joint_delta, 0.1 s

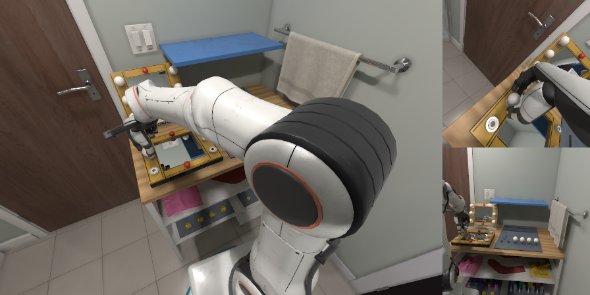R joints -23 -1 111 -10 39 -11, 569 238 89, -1 -2 -100, 92 40 -1, 50, tips 21 31 176, 34 101 178, 9 102 178, -14 58 93, -30 56 85. Torso joints 335. Base. Head -20 45. Camera 18 130 584, 67 -24 -71, -34 -94 0

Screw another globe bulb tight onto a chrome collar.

R537508494662515243499t500500500m500500500r500500500l501500500 B500500500 E500500
